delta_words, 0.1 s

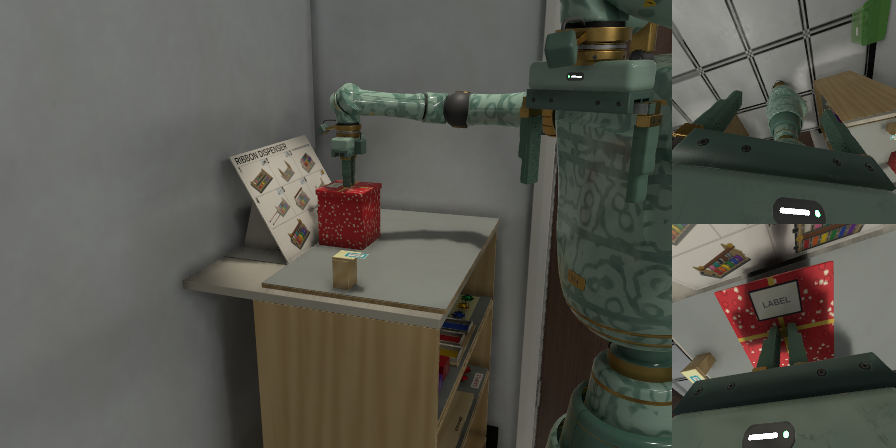R 25 325 1526, -1 100 1, 43 0 90, 12. L 251 134 604, -1 100 0, -60 0 80, 110. Base. Camera 502, -1 28 96, 100 3 0

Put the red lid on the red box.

R down 6 near 1 close 12 L right 0 B500500500
